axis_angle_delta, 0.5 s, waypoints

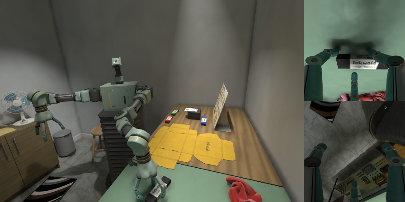R 400 -372 167, 0 0 -100, 0 100 0, 142, tips 0 -82 147, 71 41 147, -71 41 147. L 653 303 26, 8 16 -98, -100 -2 -9, 82, tips 0 47 146, 44 -26 147, -42 -24 147. Base. Camera 1114 393 561, -95 -13 -28, -11 99 -7

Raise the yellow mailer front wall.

right position: 0.0 0.0 0.0; rotation: -0.41 -0.91 -0.05 0.1
left position: 0.0 0.1 2.7; rotation: 0.91 0.10 0.41 0.1; gripper: 8.0; thumb: 0.0 0.0 0.0; index: -0.2 0.2 0.0; middle: 0.0 0.0 0.0
base: 0.0 0.0 0.0
